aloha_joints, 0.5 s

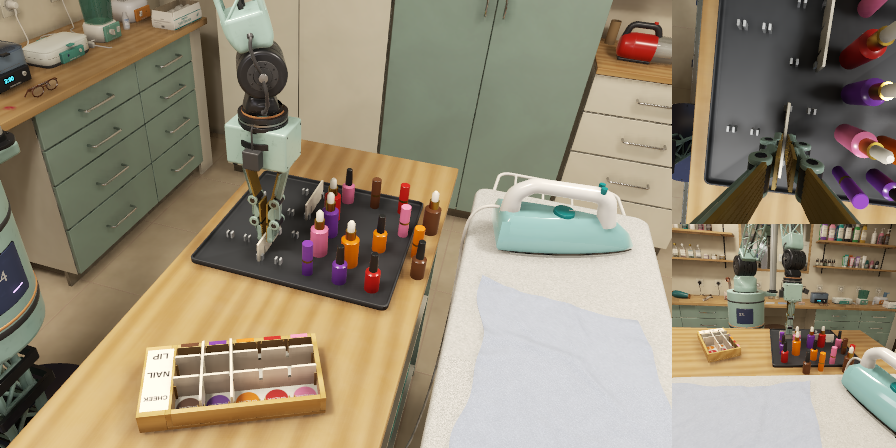R joints -27 38 126 -1 16 -62, 571 273 54, 0 0 -100, 100 -1 0, 6. Torso joints 148. Camera 956 -569 729, -22 78 -58, 95 30 4
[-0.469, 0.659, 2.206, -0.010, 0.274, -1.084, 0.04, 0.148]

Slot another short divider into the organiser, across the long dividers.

[-0.469, 0.636, 2.203, -0.010, 0.301, -1.085, 0.00, 0.148]
